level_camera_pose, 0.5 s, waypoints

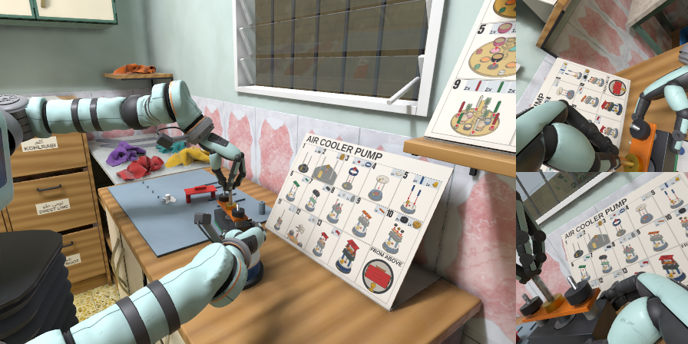R -45 333 618, -39 26 88, 91 0 40, 39, tips 12 15 104, 19 67 106, 3 68 106. L -60 246 651, 5 99 11, -99 4 11, 0, tips 13 -31 105, 18 -38 104, 3 -44 107. Base. Camera 464, 0 32 95, 100 1 0
R489583404461526588591500540039t500500500i500500500m500500500 L485562413505599511401504511000t500500500i500500500m500500500 B500500500

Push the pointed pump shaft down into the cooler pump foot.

R489583404461526588591500541025t503537485i499472492m500484495 L485567412505599511401504511000t501489497i499502499m501507496
